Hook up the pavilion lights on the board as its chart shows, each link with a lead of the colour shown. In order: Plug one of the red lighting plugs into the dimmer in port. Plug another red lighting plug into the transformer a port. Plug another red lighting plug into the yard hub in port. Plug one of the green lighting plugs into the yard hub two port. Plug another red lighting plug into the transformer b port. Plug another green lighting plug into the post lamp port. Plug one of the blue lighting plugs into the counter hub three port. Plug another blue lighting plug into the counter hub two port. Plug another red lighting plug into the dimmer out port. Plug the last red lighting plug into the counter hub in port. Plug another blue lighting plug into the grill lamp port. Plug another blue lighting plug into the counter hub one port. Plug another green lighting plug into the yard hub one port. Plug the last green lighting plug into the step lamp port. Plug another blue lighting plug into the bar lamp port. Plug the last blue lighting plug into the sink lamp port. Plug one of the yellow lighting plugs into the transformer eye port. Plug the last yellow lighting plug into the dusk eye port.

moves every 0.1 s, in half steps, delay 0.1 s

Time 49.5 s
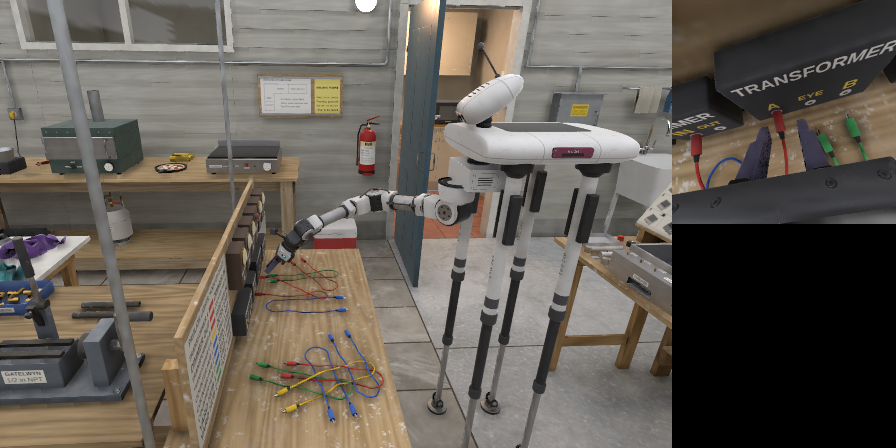C521 R436695626436577504505500600032e547635675

R560488585499552499500e537492534
R553500592499556499500e531502525
R548504593500558497500
R548512593500558497500
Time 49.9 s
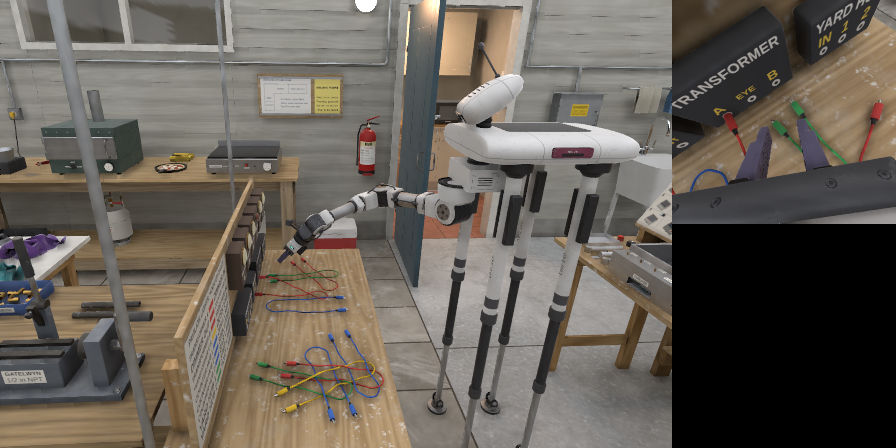C521 R448693644442577527542500591032e554635681

R547522595501560499500
R547540589500558500500
R544552581500552500500
R535550566501542499500
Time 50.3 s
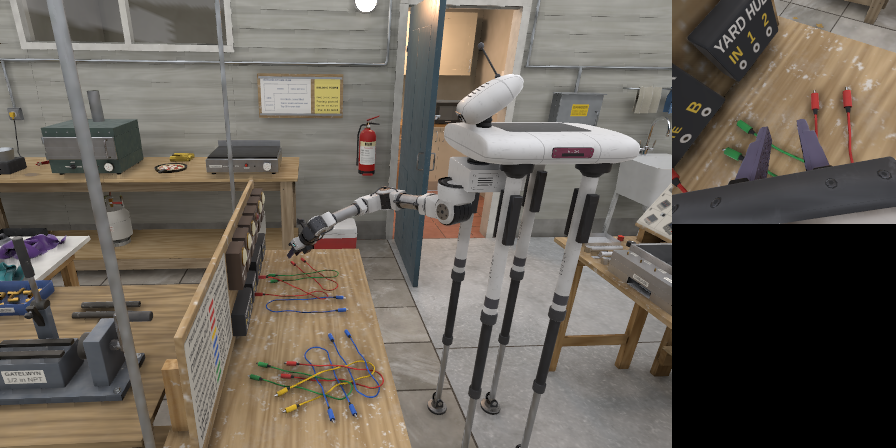C521 R457700662456577547574501567032e557640682

R526538548501532499500
R514520525500518500500
hold
hold
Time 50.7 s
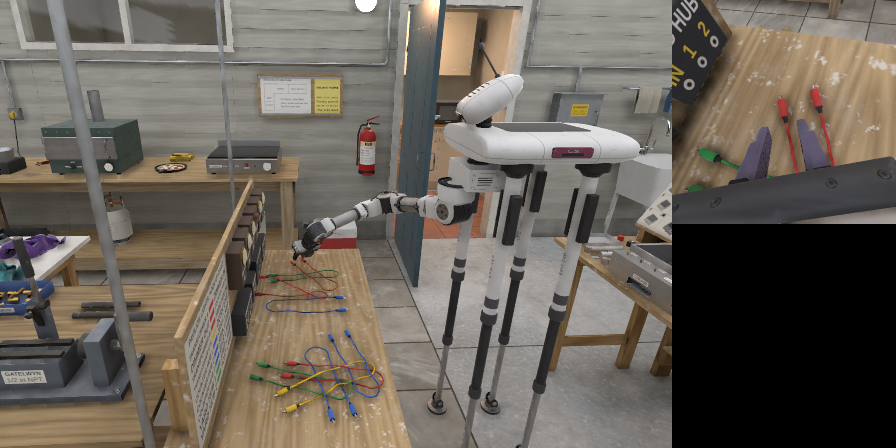C521 R461705668464576553583500556032e558643682

hold
R490512516
R479524530500498500500
R470538541500496500500
R469542542
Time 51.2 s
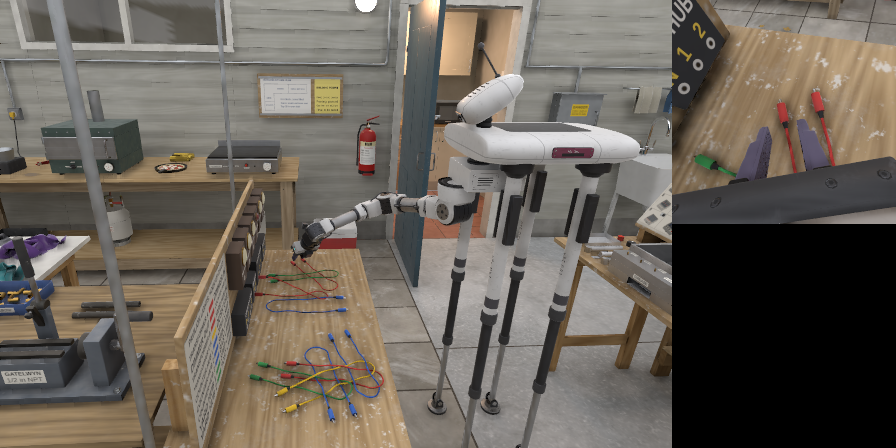C521 R458708672464577553583500556032e557645681

R477542534500498500500
R486538520
R493530510
R497520503
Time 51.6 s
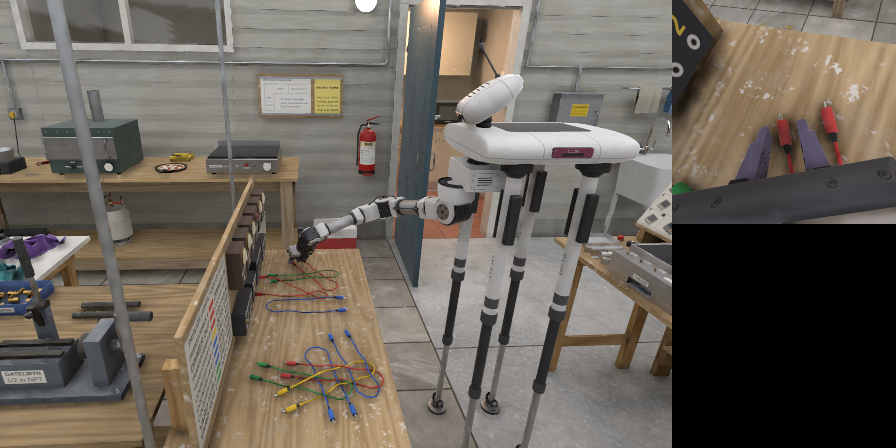C521 R454717679463577553582500557032e556648679

hold
R500510500500500500468
hold
hold
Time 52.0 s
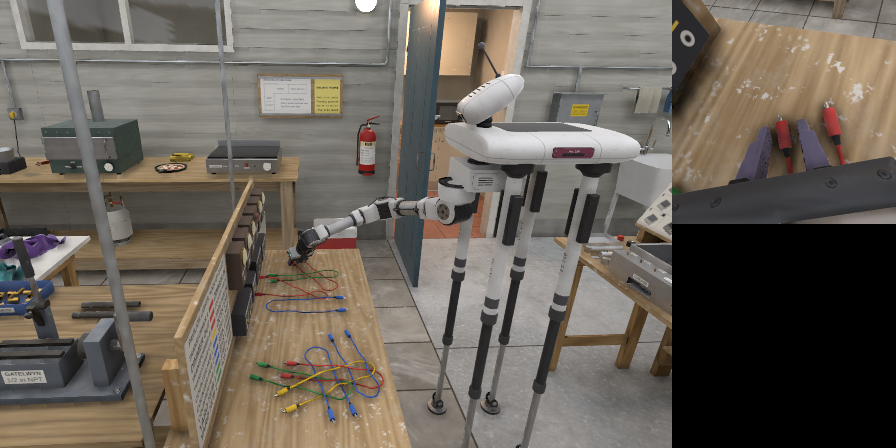C521 R454717679463576553582500557032e556649679

hold
R496510496497498500500
hold
hold
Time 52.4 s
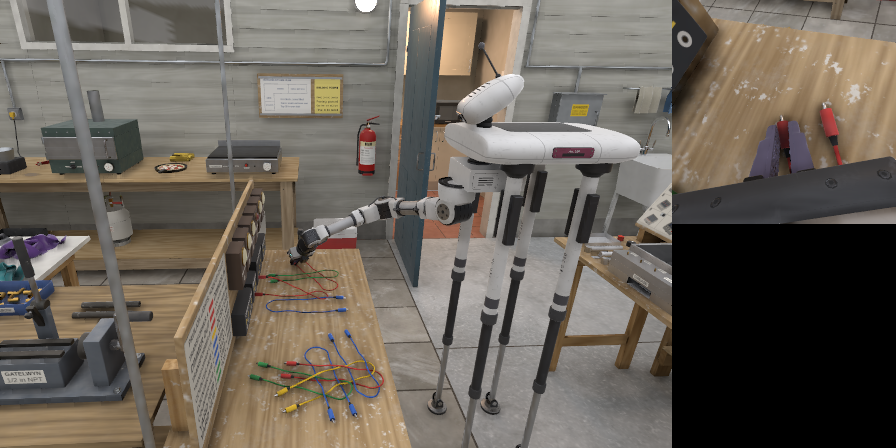C521 R454717679464576553582499557013e556649679

hold
R496478496499498501500
R492446494499492501500
R479408496500474500500e510442524
